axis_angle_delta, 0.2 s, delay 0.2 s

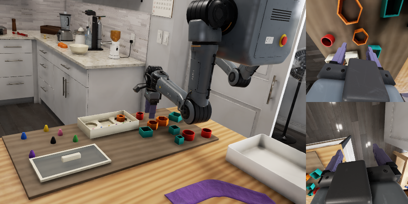R 567 -378 184, 20 -5 -98, 0 -100 5, 94. L 370 167 92, 0 0 -100, -94 35 0, 62. Base. Camera -602 975 608, 72 -61 -34, -61 -78 11

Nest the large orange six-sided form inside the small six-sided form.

right position: 0.0 0.0 0.0; rotation: -0.24 -0.97 -0.08 0.1
left position: -1.5 -1.5 -1.9; rotation: 0.01 0.08 -1.00 4.6
base: 0.0 0.0 0.0
